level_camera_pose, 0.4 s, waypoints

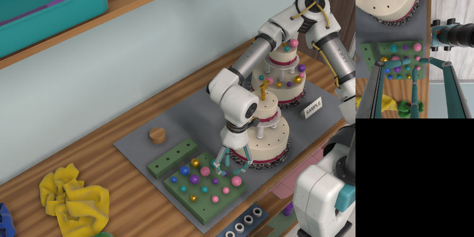R 118 1002 763, -6 100 3, 12 4 -99, 28, tips 0 -21 199, 18 10 200, -18 10 200. Camera 1158, -3 71 70, 100 4 0
R529750441494600503512504401028t500500500i500500500m500500500

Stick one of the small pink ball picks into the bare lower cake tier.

R528773437494600503512503401028i499500500m500500499
